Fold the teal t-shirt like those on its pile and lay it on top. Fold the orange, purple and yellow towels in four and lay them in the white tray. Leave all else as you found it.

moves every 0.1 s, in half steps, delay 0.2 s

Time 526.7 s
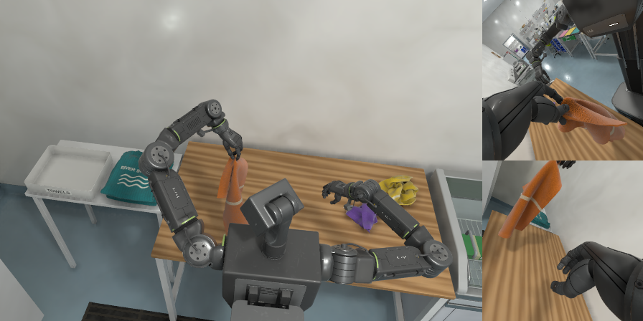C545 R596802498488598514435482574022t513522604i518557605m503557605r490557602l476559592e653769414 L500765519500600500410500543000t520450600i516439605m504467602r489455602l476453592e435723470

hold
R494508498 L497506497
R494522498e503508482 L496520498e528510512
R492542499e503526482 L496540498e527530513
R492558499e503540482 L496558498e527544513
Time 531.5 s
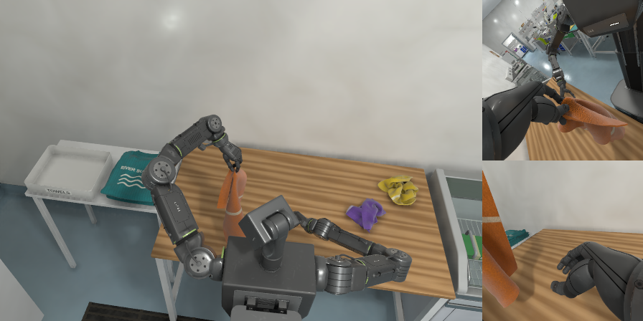C545 R559853505426567504505500600022t513522604i518557605m503557605r490557602l476559592e642808431 L500782519500600500410500543000t520450600i516439605m504467602r489455602l476453592e435741470

hold
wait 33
R480506502499488497500t500495500i500505500m500504500r500505500l500505500 L497502497
R463510506500474496500t500489500i500511500m500510500r500510500l501508500 L498502495
R449512509500464494500t500484500i500516500m500514500r500512500l500515500 L499502493
R446510510502462494500t500485500i500514500m500514500r500512500l500514499 L497500492
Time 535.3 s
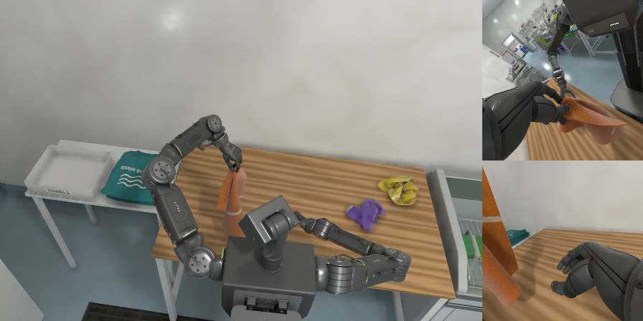C545 R558854505426567503504500600023t513522604i518557605m503558605r490558602l476560592e641808432 L500782519500600500410500543000t520450600i516439605m504467602r489455602l476453592e435741470

R446510506502464494500r500510500 L498500488e518500510
R449506503502466494500e476416579 L500500485e515502511
R456506508501468492500 L503500482e515502511
R457506515503468493500 L503500482e517494507
R452506517504468491500 L504502480
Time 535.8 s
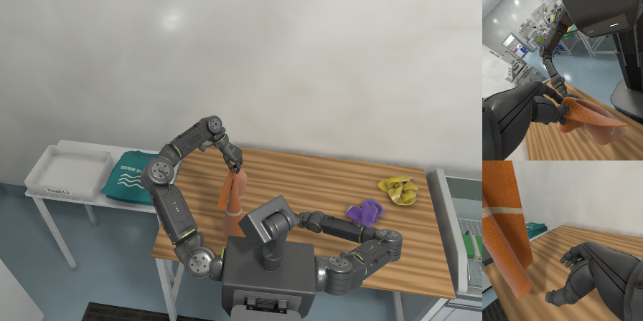C545 R549856507429569485479500598058t513504604i518574606m503574605r489574603l476577591e636799447 L500782518500600500410500543000t520450600i516439605m504467602r489455602l476453592e434741469

R446508510503464493500 L505502478
R450508510502464494500 L504500474
R450510510502462494500 L505500472
R450510510502462494500 L505500472
R449514509502464494500 L505502472
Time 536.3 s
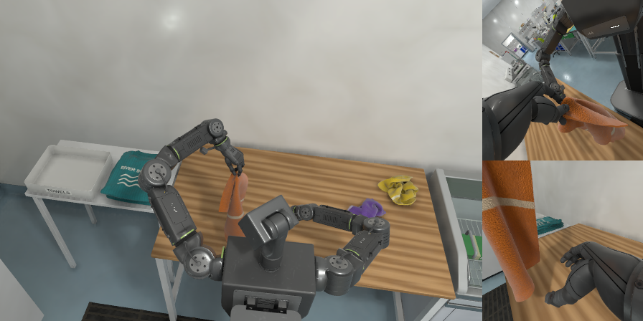C545 R542858510438573470456500590059t513503604i518575606m503575605r489575602l476577591e627799457 L502782514500600500410500543000t520450600i516439605m504467602r489455602l476453592e432741468

R448516506504464495500 L507502473
R448520506506466496500 L506502474
R449520507506466496500 L506500474
R449520507506466496500 L506500476e517498511
R449520507504466495500 L505500478
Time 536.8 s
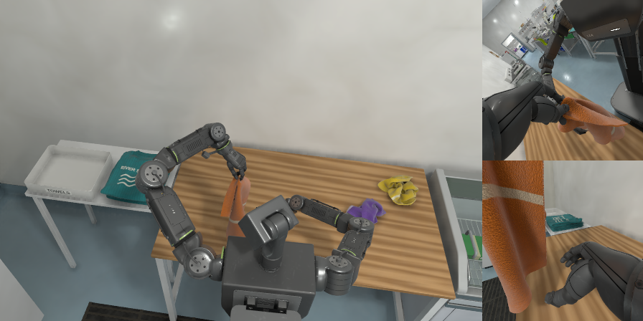C545 R532861512450576457434500575059t513503604i518575606m503575605r489575602l476577591e615806463 L504782509500600500410500543000t520450600i516439605m504467602r489455602l476453592e430741466

R449520507504466495500 L502502479
R449520507506466496500 L501500481
R449520507506466496500 L501500483
R450520505507466494500 L501500487
R450520505507466494500
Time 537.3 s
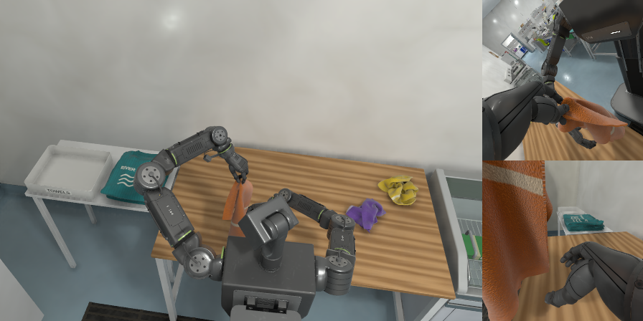C545 R523865514464578449418499557059t513503604i518575606m503575605r489575602l476577591e599810468 L506782505500600500410500543000t520450600i516439605m504467602r489455602l476453592e428742465

R457516504504472495500 L498502495
R471512503503482497500
hold
L497500497
hold
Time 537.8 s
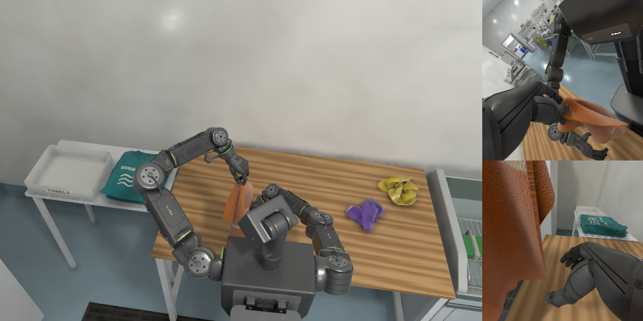C545 R515868515477581445408500539059t513503604i518575606m503575605r489575602l476577591e579810472 L506782503500600500410500543000t520450600i516439605m504467602r489455602l476453592e428742465

hold
hold
hold
hold
L492502499
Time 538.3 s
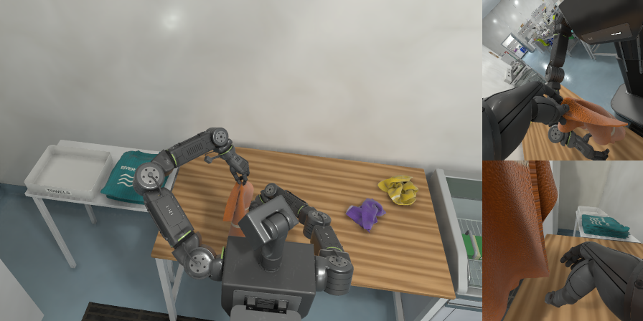C545 R515868515478581446407500537059t513503604i518575606m503575605r489575602l476577591e578810472 L506782503500600500410500543000t520450600i516439605m504467602r489455602l476453592e428742465

R499502502 L489502500
hold
hold
hold
hold
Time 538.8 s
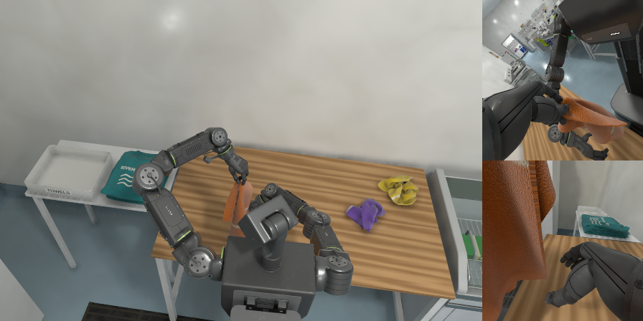C545 R515868515478581446407500538059t513503604i518575606m503575605r489575602l476577591e578810472 L506782503500600500410500543000t520450600i516439605m504467602r489455602l476453592e427742465

hold
hold
hold
hold
hold
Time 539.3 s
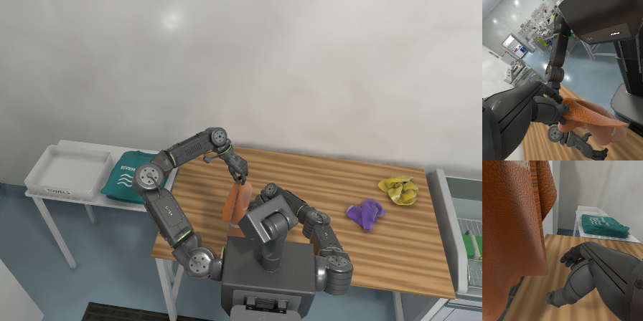C545 R515868516478581446407500538059t513503604i518575606m503575605r489575602l476577591e578810472 L505782503500600500410500543000t520450600i516439605m504467602r489455602l476453592e427742465

hold
hold
hold
hold
hold
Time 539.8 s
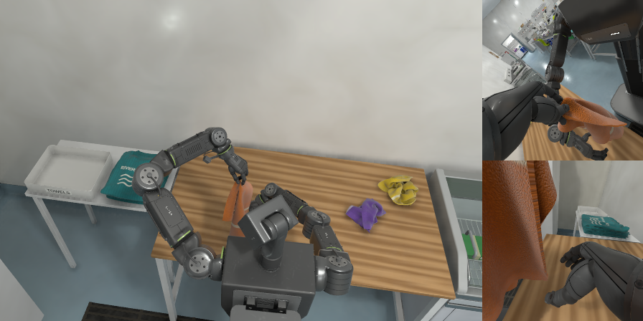C545 R515868516478581446407500538059t513503604i518575606m503575605r489575602l476577591e578810472 L505782503500600500410500543000t520450600i516439605m504467602r489455602l476453592e427742465

hold
hold
hold
hold
hold
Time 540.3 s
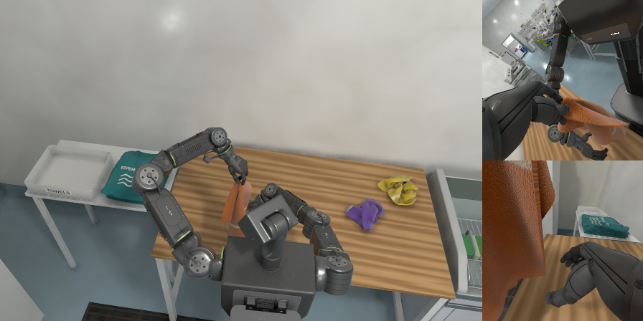C545 R515868516478581446407500538059t513503604i518575606m503575605r489575602l476577591e578810472 L505782503500600500410500543000t520450600i516439605m504467602r489455602l476453592e427742465

hold
hold
hold
hold
hold
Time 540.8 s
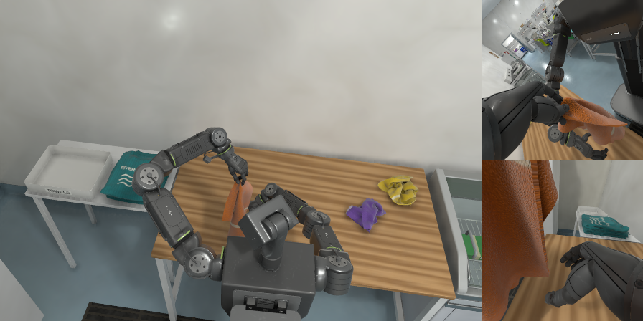C545 R515868516478581446407500538059t513503604i518575606m503575605r489575602l476577591e578810472 L505782503500600500410500543000t520450600i516439605m504467602r489455602l476453592e427742465

hold
hold
hold
hold
hold
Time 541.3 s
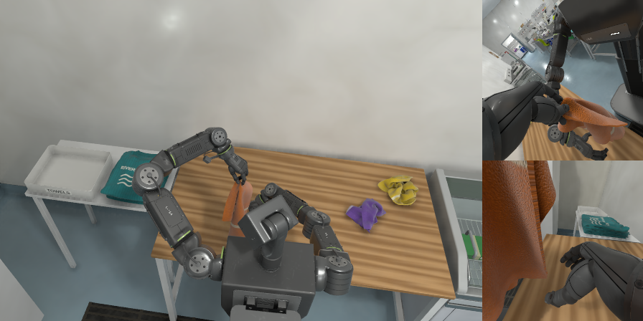C545 R515868516478581446407500538059t513503604i518575606m503575605r489575602l476577591e578810472 L505782503500600500410500543000t520450600i516439605m504467602r489455602l476453592e427742465

hold
R497502497
R494508489
R489514480
R483518473e530508495
R482520471
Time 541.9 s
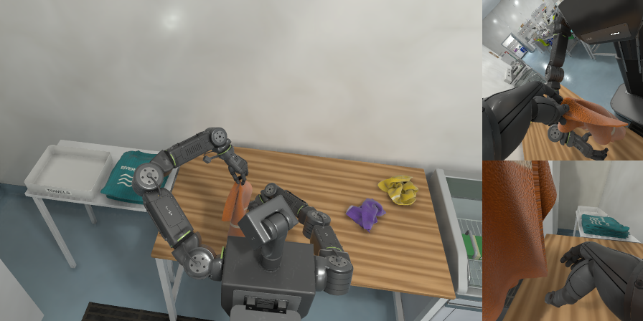C545 R515868515478581446407500538059t513503604i518575606m503575605r489575602l476577591e578810472 L505782503500600500410500543000t520450600i516439605m504467602r489455602l476453592e427742465

R482522471
R482524471
R483526473
R486530477
R490534478
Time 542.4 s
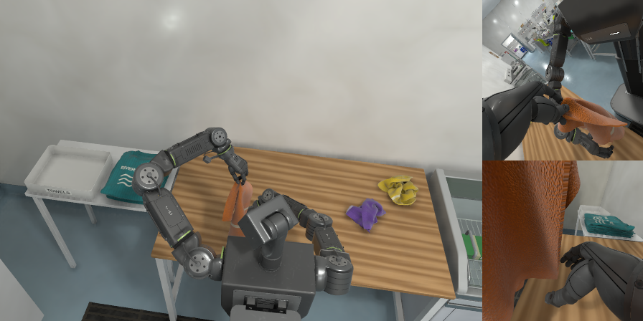C545 R512872510478581446407500538059t513503604i518575606m503575605r489575602l476577591e581812471 L505782503500600500410500543000t520450600i516439605m504467602r489455602l476453592e427742465

R491534481
R493524486
hold
hold
hold
